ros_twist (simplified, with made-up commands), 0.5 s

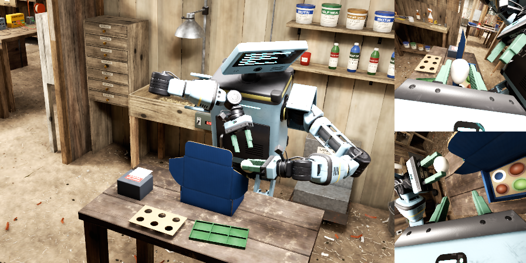R 348 88 278, 48 45 -75, -6 -84 -54, 55. L 458 143 264, -6 -98 -17, -100 6 -1, 41. Base. Camera 1866 527 1032, -84 -36 -40, -41 91 4

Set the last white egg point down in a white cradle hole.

right_twist: {linear: {x: -0.011, y: 0.045, z: -0.003}, angular: {x: 0.06, y: -0.02, z: -0.13}}
right_gripper: {position: 0.055}
left_twist: {linear: {x: -0.151, y: 0.001, z: -0.039}, angular: {x: -0.59, y: 0.09, z: -0.20}}
left_gripper: {position: 0.038}
cmd_vel: {linear: {x: 0.000, y: 0.000}, angular: {z: 0.000}}
